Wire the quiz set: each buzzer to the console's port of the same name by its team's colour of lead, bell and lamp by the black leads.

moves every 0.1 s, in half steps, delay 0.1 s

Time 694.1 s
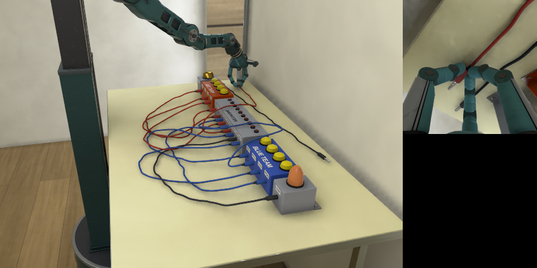C527 R544653694500600500413500450005t500483653i505503649m493504649e482579641

R498454499e498466496
R500458500e499462497
R500460500e498462499
R500462500e500462500
R500462500e498462499
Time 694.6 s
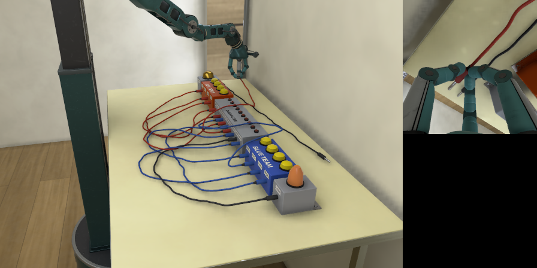C527 R544641694500600500413500450005t500483653i505503649m493504649e482568641

R500464500e500462500
R500464500e501462498
R501464498e501462498
R501462498e499462497
R500462500e500460500
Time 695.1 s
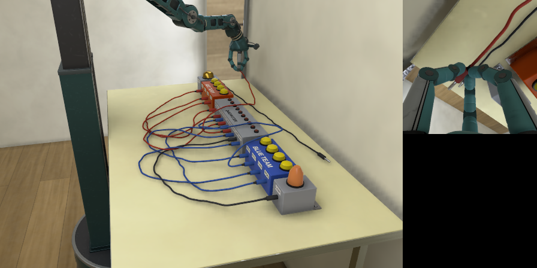C527 R544631694500600500413500450005t500483653i505503649m493504649e482558641

R500466500e500458500
R500478500e503458502
Re502474501
hold
hold
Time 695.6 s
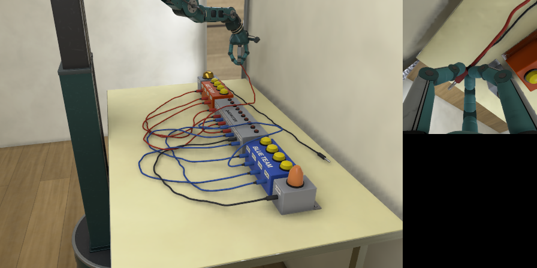C527 R544626694500600500413500450005t500483653i505503649m493504649e483551641

hold
hold
hold
R491496488502512501500
R481492473501526503500
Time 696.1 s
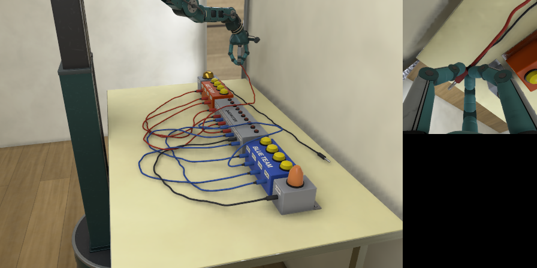C527 R544625693500600500412500452005t500483653i505503649m493504649e481553640

R468486456500536504500t500525486i479488483m521488483
R455478443501544505500t500527484i476486479m524486480
R435474429503552507500t500530482i473485476m527484477
R421472418504556509500t500531481i472484474m528484475
R411474415504556509500
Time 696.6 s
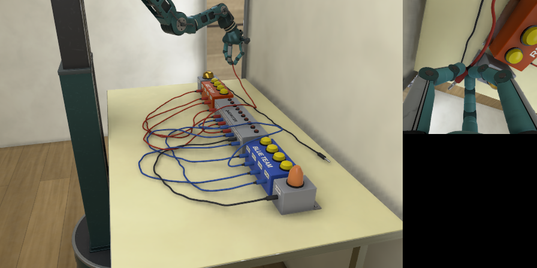C527 R530620677496600504400496492004t500483652i505503649m493504649e468570628

R409478414504556509500t500531480m528484474
R407484417506556510500
R404492419505558512500
R400504422505558512500
R401514425506558510500
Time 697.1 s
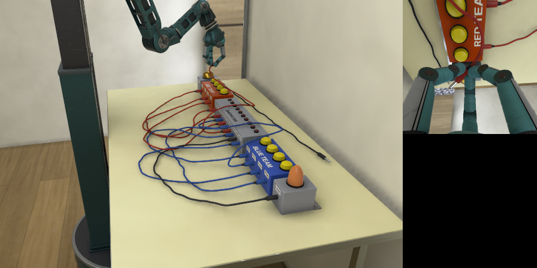C527 R505617656492599514410487541004t500483652i505503649m493504649e451582612

R405530432506560510500
R411550442506560510500
R428574460506560510500
R449592477506556510500t500529482i474485477m526485477
R474594496506546510500t500523487i480489484m520488484
